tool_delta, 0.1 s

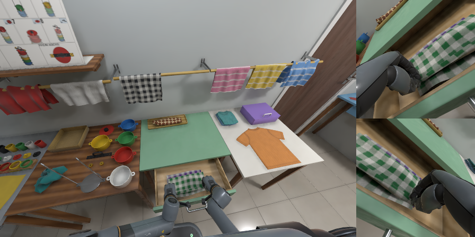R 180 888 251, -1 100 1, -18 -1 98, 0, tips 17 44 121, 24 55 123, 6 53 122, -14 43 56. L -36 890 212, 0 100 1, 18 1 -98, 0, tips 17 -43 122, 24 -55 124, 6 -53 123, -14 -43 56. Base. Head -6 45. Camera 1601, 0 70 71, 100 0 0

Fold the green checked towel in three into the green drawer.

R500500500t501509496i499495499m500497498r500499503 L500499500t502489496i499507497m500503498r500501503
